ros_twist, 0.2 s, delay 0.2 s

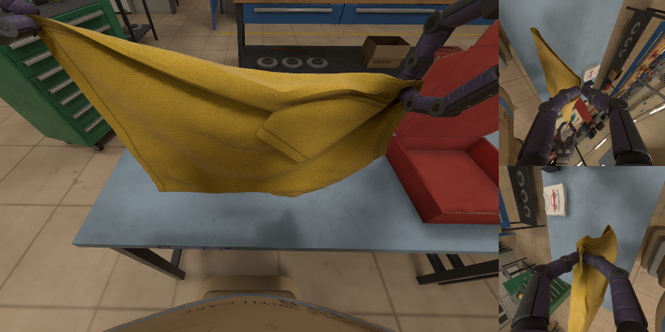R 311 -186 368, 57 0 -82, -82 0 -57, 0, tips 0 -10 144, 0 7 143. L 315 212 437, 54 -45 -71, 83 13 55, 0, tips 0 7 147, 0 -8 148. Base. Head 0 52. Camera 102 1 486, 61 0 -79, 0 -100 0

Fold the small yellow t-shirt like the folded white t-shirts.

right_twist: {linear: {x: 0.005, y: 0.003, z: -0.060}, angular: {x: 0.00, y: 0.05, z: 0.00}}
right_gripper: {position: 0.000}
right_thumb: {thumb_x: 0.000, thumb_y: 0.000, thumb_z: 0.000}
right_index: {index_x: 0.000, index_y: 0.000, index_z: 0.000}
left_twist: {linear: {x: 0.002, y: 0.004, z: -0.061}, angular: {x: 0.00, y: 0.05, z: 0.00}}
left_gripper: {position: 0.000}
left_thumb: {thumb_x: 0.000, thumb_y: 0.000, thumb_z: 0.000}
left_index: {index_x: 0.000, index_y: 0.000, index_z: 0.000}
cmd_vel: {linear: {x: 0.000, y: 0.000}, angular: {z: 0.00}}
head: {pan: 0.00, tilt: 0.00}
